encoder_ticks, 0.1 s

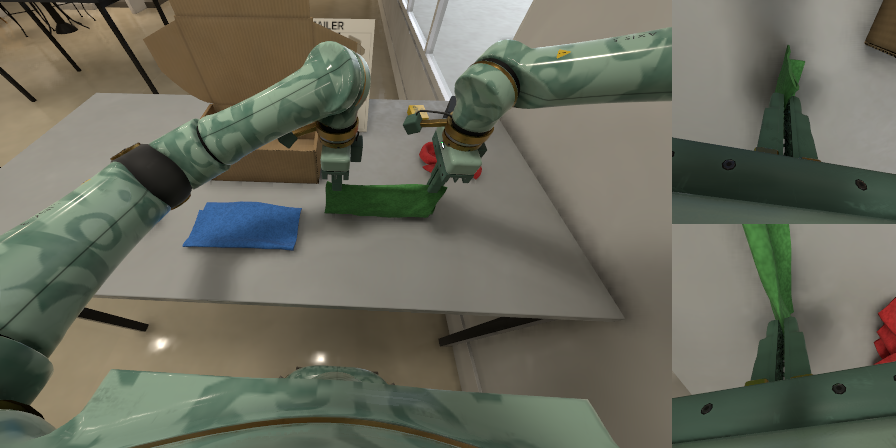R joints 126 36 -123 104 -100 79 -52, 521 -188 122, 8 0 -100, 100 0 8, 4. L joints 84 11 -67 90 119 -137 33, 517 19 120, 6 0 -100, 100 0 6, 4. Torso joints 252. Base. Head 3 56. Camera 174 4 473, 56 3 -83, 5 -100 0
3482,2462,651,3231,905,2943,1461,4,3000,2170,1289,3067,3407,489,2419,4,252,0,0,2048,2082,2687

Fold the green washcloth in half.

3483,2479,628,3301,857,2894,1545,4,2969,2189,1279,3135,3365,506,2444,4,253,0,0,2048,2082,2686
